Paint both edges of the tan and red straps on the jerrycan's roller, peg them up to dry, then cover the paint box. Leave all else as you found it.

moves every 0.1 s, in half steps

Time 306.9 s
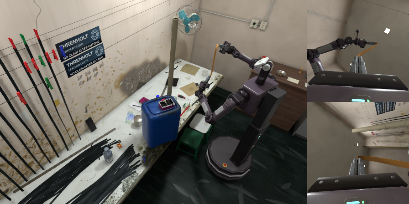C543 R654714658426452452460588474002e774784692 L651796655542413527427450453002e642846552

hold
hold
hold
hold
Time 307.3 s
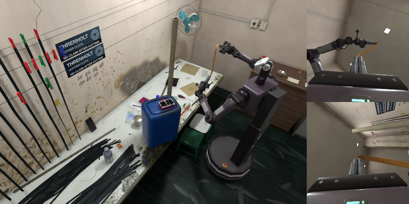C543 R654714658426452452460588474002e774784692 L651796655542413527427450453002e642846552

R520526517487506492500 L478502499485496490500
R537552536474512482500 L453502501468494481500
R551568550465514478500 L443500501459496476500
R558576559459514476500 L439502503454498469500
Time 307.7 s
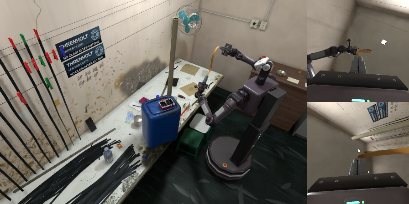C543 R661723665418454466467586461002e786790691 L642796656530416545422451461002e642844543

R557582565453514475500 L445504504452500468500e486472433
R557582565451516474500e602516471 L455500505454504469500e479464438
R557582563449514476500e600504465 L465496507456508471500
R559584566445514477500 L475492506456510471500
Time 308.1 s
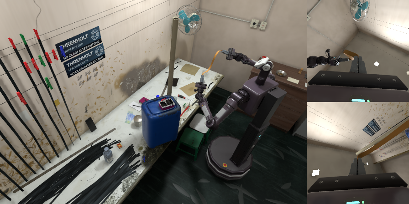C543 R674741680408463492477572434002e809795685 L631795657515432572411459480002e638837529

R559586566442516479500 L487486508454508471500
R561586564442516481500 L494478511454508473500
R561586564444516483500 L498472512452506472500
R561584564444518485500 L500468512452504472500
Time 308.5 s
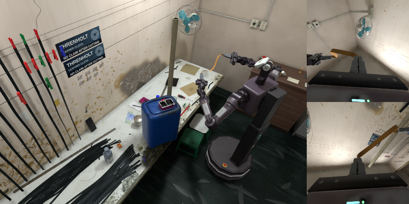C543 R687760695404478517475540412002e828792673 L629790660508460591403476498002e631823520

R559584562443520487500 L502464512452502472500
R558580557447518490500 L502460512452500472500
R547566548456516493500 L503466509459498476500
R535550536468512495500 L499476504470496481500e471422506
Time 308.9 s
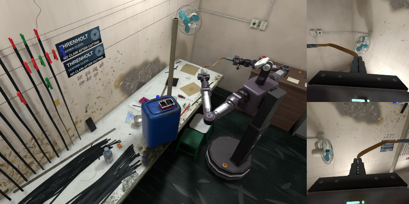C543 R700777708407496535464506407002e838785663 L630782663503493600400496503002e621804519

R523526520484506498500 L494488497485498490500
R515508510 L489496492
R510500503
L494502497500498500500
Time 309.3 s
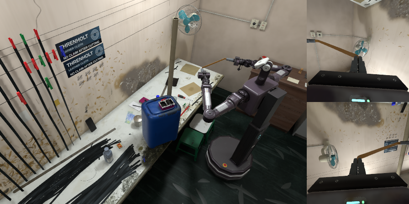C543 R703781710407500537463500407002e839783661 L629781662503500600400500503002e620798519

R505500505 L494500497
hold
hold
hold
R504500501 L498502498
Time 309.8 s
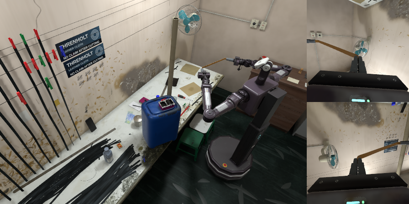C543 R702781710407500537463500407002e839783661 L629781662503500600400500503002e620798519

R502500500 L500502500
L498500500
hold
hold
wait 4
